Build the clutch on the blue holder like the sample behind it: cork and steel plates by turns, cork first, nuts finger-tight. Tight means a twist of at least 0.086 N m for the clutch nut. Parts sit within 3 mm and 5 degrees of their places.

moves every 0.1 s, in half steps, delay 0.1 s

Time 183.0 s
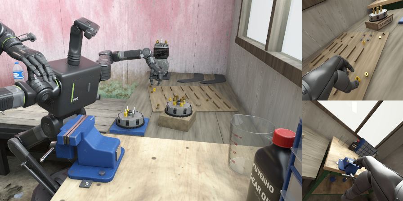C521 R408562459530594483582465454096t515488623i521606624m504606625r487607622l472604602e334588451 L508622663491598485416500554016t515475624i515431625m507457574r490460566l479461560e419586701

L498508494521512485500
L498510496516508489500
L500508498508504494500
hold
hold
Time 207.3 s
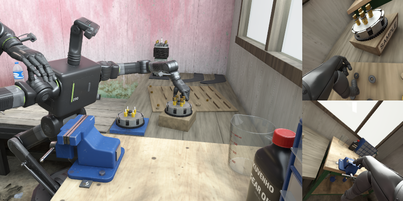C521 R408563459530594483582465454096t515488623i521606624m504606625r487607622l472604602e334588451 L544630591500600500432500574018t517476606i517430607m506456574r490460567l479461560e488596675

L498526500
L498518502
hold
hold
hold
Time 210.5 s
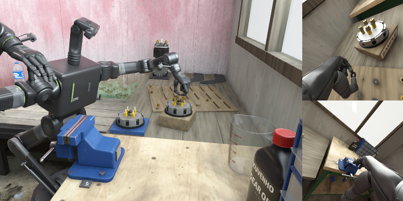C521 R408563459530594483582465454096t515488623i521606624m504606625r487607622l472604602e334588451 L542613590500600500432500574006t518469607i518439608m506456566r490460559l479460553e492593671

L429440437
L419458426500504500500m500499499r499499499l500499499
L416466422
L414474422500504500500
L412476420r500498499e533472432
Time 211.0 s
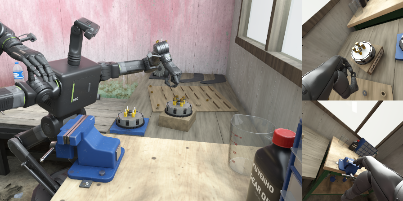C521 R408563459530594483582465454096t515488623i521606624m504606625r487607622l472604602e334588451 L524600573500600500434500575007t518469607i518439608m506456564r490459557l478458551e500588659

L412478420500504502500
L412480422
L412482422500504500500
L414482422
L414482420498504500500
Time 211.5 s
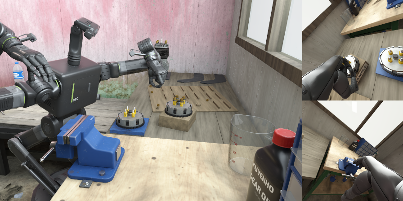C521 R408563459530594483582465454096t515488623i521606624m504606625r487607622l472604602e334588451 L505596555500600500436500577007t518469607i518439608m506456564r490457556l478458551e506582643

L412484420e507460398
L412486422500504502500
L415490424
L419512426500504500500
L429538435
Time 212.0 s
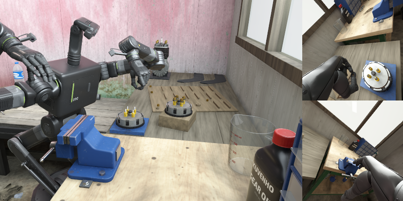C521 R408563459530594483582465454096t515488623i521606624m504606625r487607622l472604602e334587451 L481593532500600501438499579007t518469607i518439608m506456564r490457556l478458551e507572611

L450568456498502500500
L473584479
L490578494
L496560500e506530500
L498532502
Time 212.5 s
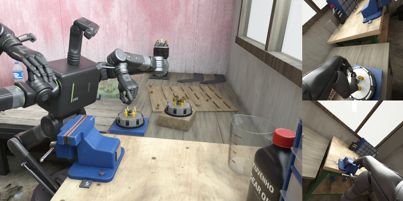C521 R408563459530594483582465454096t515488623i521606624m504606625r487607622l472604602e334587451 L473610524500600500439500579007t518469607i518439608m506456564r490457556l478458551e507580603

hold
hold
hold
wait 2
L502498504
hold
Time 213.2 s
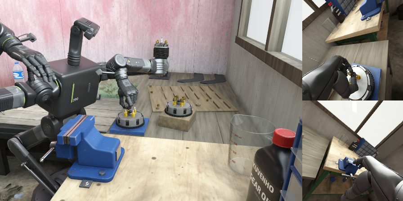C521 R408563459530594483582465454096t515488623i521606624m504606625r487607622l472604602e334588451 L473613524500600500439500579007t518469607i518439608m506456564r490457556l478458551e508581604

hold
hold
L500504502
L500512502
L500518502
